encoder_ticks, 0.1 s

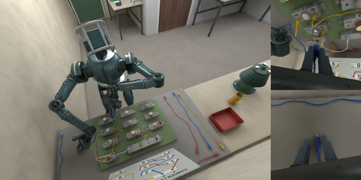R joints 86 28 -112 80 47 -91 -55, 583 -292 30, 34 -67 -66, -89 -46 0, 27. L joints 100 31 -92 126 60 -75 76, 442 15 208, 60 -28 -75, 42 91 0, 12. Torso joints 367. Base. Camera 839 192 1005, -60 2 -80, 15 98 -9
3021,2367,769,2961,2588,1011,1420,27,3190,2404,1007,3482,2727,1193,2909,12,367,0,0,2048

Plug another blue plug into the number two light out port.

3005,2360,767,2946,2581,1022,1426,27,3190,2405,1006,3482,2726,1193,2909,0,367,0,0,2048
